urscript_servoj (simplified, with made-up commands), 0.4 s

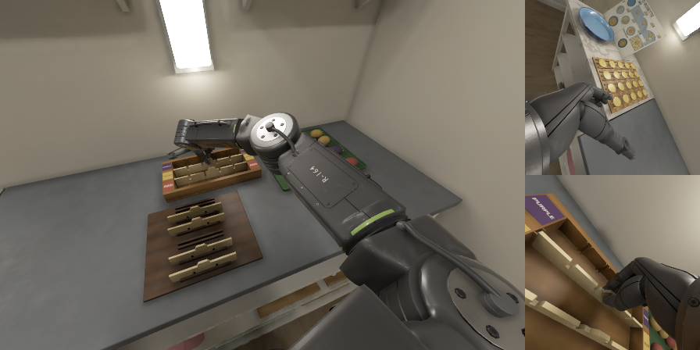R joints 94 12 -118 46 70 -60 58, 727 -188 904, -4 -24 -97, 96 -27 3, 3, tips 12 30 105, 20 44 106, 4 46 105, -9 36 47, -18 35 43. L joints 145 117 -116 87 100 -63 69, 422 606 1056, 69 -67 -25, -50 -70 50, 81, tips 13 10 103, 18 -89 104, 3 -90 105, -11 -90 102, -24 -88 86. Torso joints 682. Base. Head -33 42. Camera 123 -43 1359, 63 -40 -67, -54 -84 0
right: servoj([1.6347, 0.2087, -2.0573, 0.7949, 1.2224, -1.0412, 1.0099])
right: rq_move(247)
right: set_thumb([0.012, 0.030, 0.105])
right: set_index([0.020, 0.044, 0.106])
right: set_middle([0.004, 0.046, 0.105])
right: set_ring([-0.009, 0.036, 0.047])
right: set_little([-0.018, 0.035, 0.043])
left: servoj([2.5350, 2.0357, -2.0328, 1.5204, 1.7496, -1.1046, 1.1964])
left: rq_move(0)
left: set_thumb([0.013, 0.010, 0.103])
left: set_index([0.018, -0.089, 0.104])
left: set_middle([0.003, -0.090, 0.105])
left: set_ring([-0.011, -0.090, 0.102])
left: set_little([-0.024, -0.088, 0.086])
set_torso([0.682])
set_base([0.000, 0.000, 0.0000])
set_head([-0.5707, 0.7309])

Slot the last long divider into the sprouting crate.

right: servoj([1.6342, 0.2097, -2.0582, 0.7976, 1.2216, -1.0409, 1.0121])
right: rq_move(204)
right: set_thumb([0.013, 0.022, 0.105])
right: set_index([0.019, 0.054, 0.107])
right: set_middle([0.004, 0.054, 0.105])
right: set_ring([-0.009, 0.035, 0.049])
right: set_little([-0.018, 0.034, 0.045])
left: servoj([2.5347, 2.0363, -2.0315, 1.5210, 1.7494, -1.1055, 1.1965])
